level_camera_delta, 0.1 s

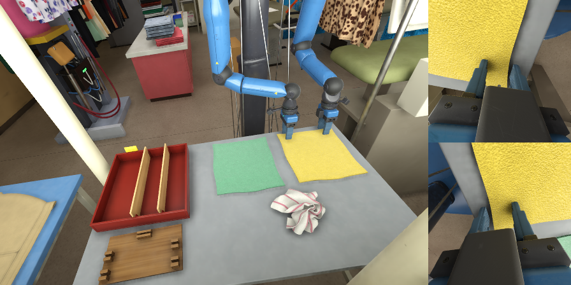R 283 693 798, 0 100 -9, 7 -9 -99, 42. L 463 693 810, 0 100 -9, -7 9 99, 42. Base. Camera 708, -8 66 75, 99 12 0

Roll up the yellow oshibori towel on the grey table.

R500503501500500500480 L500502501500500500480 B500500500
